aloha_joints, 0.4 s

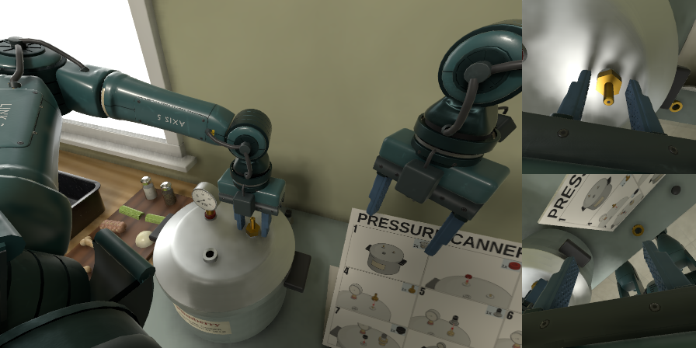R joints 125 11 -109 97 -56 76 94, 393 12 1157, 0 0 -100, -32 -95 0, 75. L joints 117 61 -123 128 -85 75 -103, 354 243 1036, 0 0 -100, 25 -97 0, 41. Torso joints 477. Base. Head 35 38. Camera 100 49 1417, 65 45 -61, 57 -82 0
[2.045, 1.065, -2.144, 2.233, -1.484, 1.314, -1.794, 0.38, 2.187, 0.192, -1.906, 1.693, -0.980, 1.333, 1.646, 0.68, 0.477, 0.000, 0.000, 0.000, 0.603, 0.662]

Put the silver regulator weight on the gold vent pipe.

[2.073, 1.070, -2.117, 2.237, -1.453, 1.352, -1.795, 0.38, 2.186, 0.193, -1.907, 1.695, -0.980, 1.332, 1.647, 0.68, 0.477, 0.000, 0.000, 0.000, 0.602, 0.661]
